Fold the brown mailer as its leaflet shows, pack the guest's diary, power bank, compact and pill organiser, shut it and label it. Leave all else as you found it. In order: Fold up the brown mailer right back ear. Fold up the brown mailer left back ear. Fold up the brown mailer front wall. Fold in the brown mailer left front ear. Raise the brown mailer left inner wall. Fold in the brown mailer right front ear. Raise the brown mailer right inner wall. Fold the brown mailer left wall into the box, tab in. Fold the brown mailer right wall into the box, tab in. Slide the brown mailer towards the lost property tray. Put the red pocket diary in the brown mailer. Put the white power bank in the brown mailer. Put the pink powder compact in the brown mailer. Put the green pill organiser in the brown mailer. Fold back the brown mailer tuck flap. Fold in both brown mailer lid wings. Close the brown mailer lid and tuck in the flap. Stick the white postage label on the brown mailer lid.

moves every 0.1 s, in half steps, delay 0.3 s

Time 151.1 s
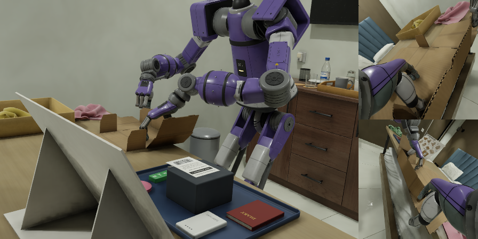C514 R469599638498599488481488403033t515513625i516578626m507544573r490540564e510555731 L486604573499600500600501507066t515495624i521415625m504414625r488412621e579552543

R526492437491532504500t501500499i499503499 Li501495500
R535488448494534505500t500500499i500501499 Lt501497501
R540486457495534504500t501501498i500496496 Lm500497501
R539488464497532504500t501503499i501497500
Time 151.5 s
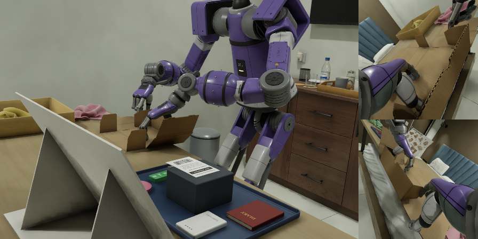C514 R468599625493598483462481409048t513504623i515591623m506544574r490540566e515566720 L486604573499600500600501506066t514495624i521414625m504414625r488412621e579552543

R530492470498526501500t501507501i501492501m500500499r500500499 Lt502496501m500497502
R523500478500520500500t501516498i502484498m500500497r500500497 Li500500501m500497502
R516504482502514499500t501515497i502485496 Li499501501
R511508486502510499500t502518496i502483495m500500497r500500497 Lt501497500i499502500m500498501
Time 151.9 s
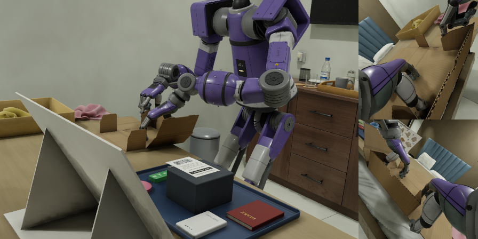C514 R476596616487597482442477421043t515507621i515587622m506544574r490540566e530576707 L486604573500600500600500506068t514495624i522410625m504413625r488412621e579552543

R506508489t501509498i501492498m501500497r500500497e510504489 Lt501491500i499506500m500501500
R504506489500504500500t502511497i501492498m501500497e504502494 Lt501482499i499511500m500504500
R504506489501504502500t502510498m500500497r500500497e504502494 Lt502475498i500514500m500506500
R503504488m500500497e500500496 Lt502478499i500513500m500505500
